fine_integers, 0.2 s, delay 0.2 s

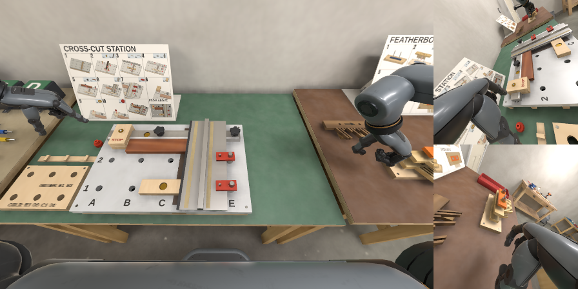R 401 -467 118, -1 -1 -100, -40 -92 1, 22, tips 17 20 108, 26 73 109, 6 44 75, -13 40 67. L 489 478 168, 0 -1 -100, -55 84 -1, 69, tips 17 12 122, 29 -103 125, 6 -44 78, -13 -40 66. Base. Head 0 53. Camera 124 0 548, 60 0 -80, 0 -100 0
40141,-46670,11823,30685,-6366,-112,2235,1718,1961,10778,2636,7308,10914,560,4384,7480,-1310,4013,6663,48915,47752,16810,8986,-30071,146,6932,1667,1239,12200,2872,-10272,12460,560,-4415,7823,-1311,-4022,6646,0,0,0,15,9252

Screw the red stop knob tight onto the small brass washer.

40146,-46669,11811,30683,-6368,-115,2234,1728,1905,10803,2692,7346,10840,560,4401,7493,-1324,4041,6588,49514,48222,15451,10711,-28455,514,5300,1698,-144,12362,2769,-9093,12519,560,-4385,7451,-1328,-3981,6581,0,0,2,36,9255
